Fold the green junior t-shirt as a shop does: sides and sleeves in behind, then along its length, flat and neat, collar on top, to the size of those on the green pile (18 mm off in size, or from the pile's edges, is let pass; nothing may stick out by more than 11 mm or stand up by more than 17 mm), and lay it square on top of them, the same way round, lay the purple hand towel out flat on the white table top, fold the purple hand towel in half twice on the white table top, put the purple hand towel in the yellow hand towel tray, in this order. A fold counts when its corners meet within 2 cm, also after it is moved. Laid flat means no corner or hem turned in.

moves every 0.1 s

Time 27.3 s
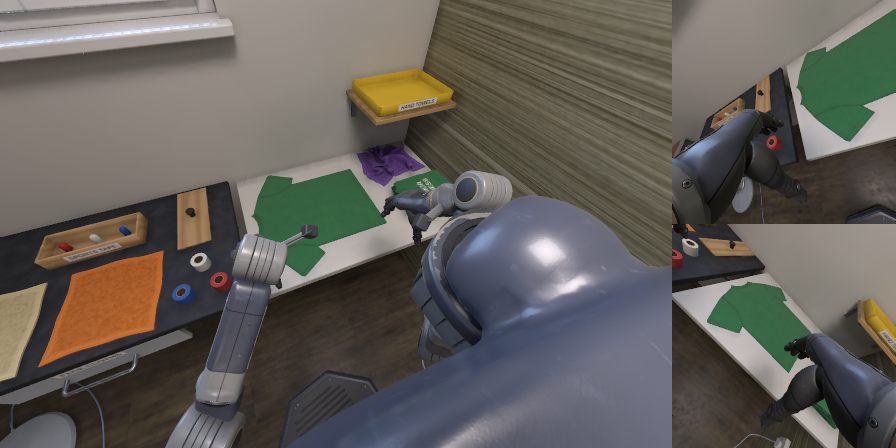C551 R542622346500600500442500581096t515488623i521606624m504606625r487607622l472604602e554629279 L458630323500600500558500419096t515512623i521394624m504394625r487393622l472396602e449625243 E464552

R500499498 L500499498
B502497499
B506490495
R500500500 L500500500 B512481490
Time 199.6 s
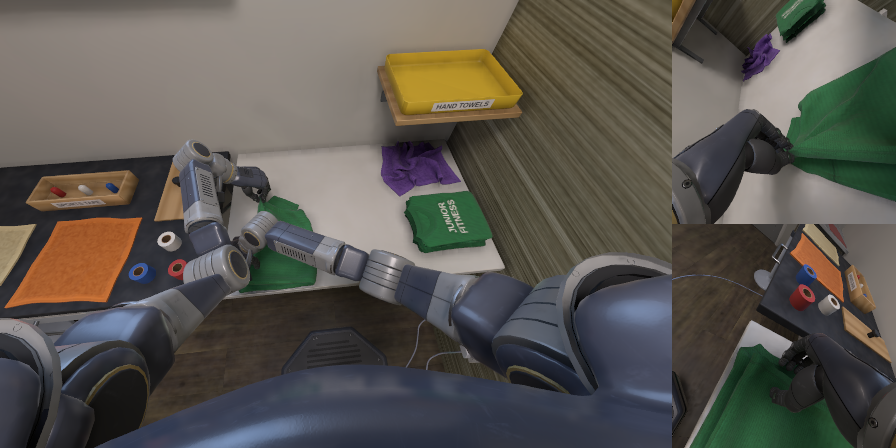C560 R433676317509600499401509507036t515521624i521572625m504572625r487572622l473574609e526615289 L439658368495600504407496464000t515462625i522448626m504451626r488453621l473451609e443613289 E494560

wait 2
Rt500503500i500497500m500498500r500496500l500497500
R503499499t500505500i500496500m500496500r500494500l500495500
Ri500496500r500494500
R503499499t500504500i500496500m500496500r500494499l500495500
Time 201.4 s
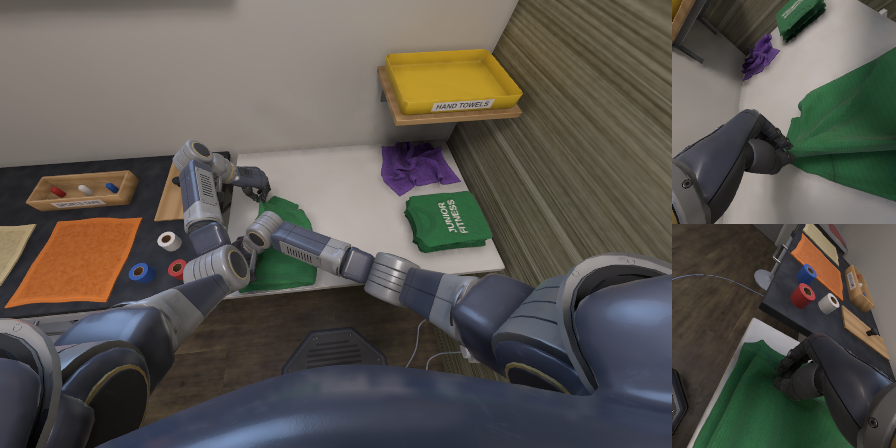C560 R436675317508600499401509507001t515538625i521554626m504553626r487547622l472551610e529617288 L439658368495600504407496464000t515462625i522448626m504451626r488453621l473451609e443612289 E494560

Rt500508499i500493498m500494499
Rt500507499i500496499m500497499
Rt502523491i499488495m501492496
Rt504540480i498480491m502488493
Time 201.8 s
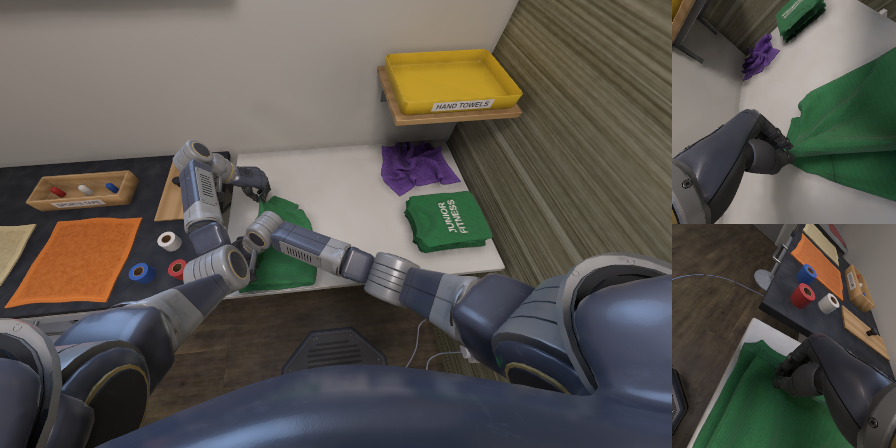C560 R436675317508600499401509507000t515538626i521552626m503551627r487547622l473549609e529617288 L439658368495600504407496464000t515462625i522448626m504451626r488453621l473451609e443612289 E494560

Rt507549470i497473486m502484491
hold
R502496499 L501498499
R504492499501500501500 L502496499
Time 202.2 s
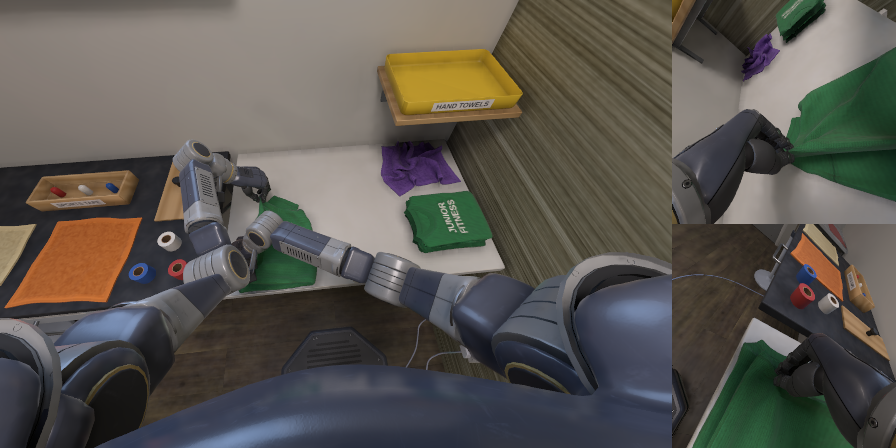C560 R436675317509600499401509507000t516540625i521552626m504548626r487547622l473549609e529617288 L439658368495600504407496464000t515462625i522448626m504451626r488453621l473451609e443612289 E494560

R506488499501500502500 L504495499500500499500
R507484498500500502500 L505495499499500498500
R507482499500500503500 L505494500499500498500
R507480499500500503500 L505493499499500498500
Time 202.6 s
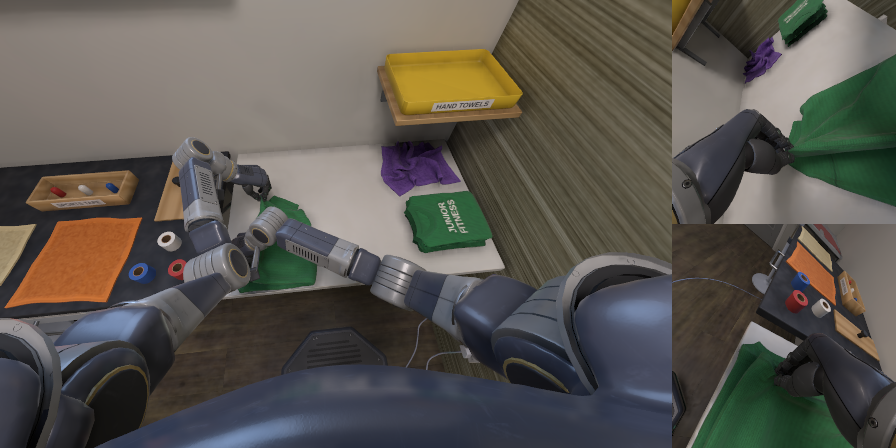C560 R438668317505600500400505507000t516540625i521552626m504548626r487547622l473549609e533619287 L441656368497600503407498464000t515462625i522448626m504451626r488453621l473451609e443612290 E494560

R508480499500500502500 L505493499498500498500
R507481498500500502500 L504494499
R506484499500500503500 L504495499499500499500
R506486499 L504495499
